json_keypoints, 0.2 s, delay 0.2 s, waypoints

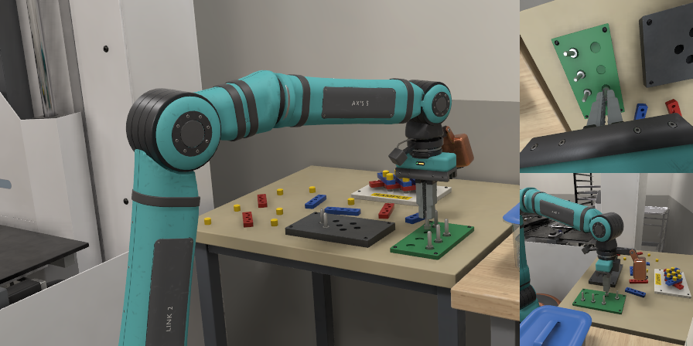R 721 -79 53, 0 0 -100, -21 98 0, 6. Camera -495 -1001 549, 63 74 -25, 74 -66 -8
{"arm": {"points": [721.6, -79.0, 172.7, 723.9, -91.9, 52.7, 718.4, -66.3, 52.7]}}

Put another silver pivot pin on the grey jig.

{"arm": {"points": [711.1, -48.8, 214.5, 712.7, -58.2, 94.5, 708.6, -38.5, 94.6]}}
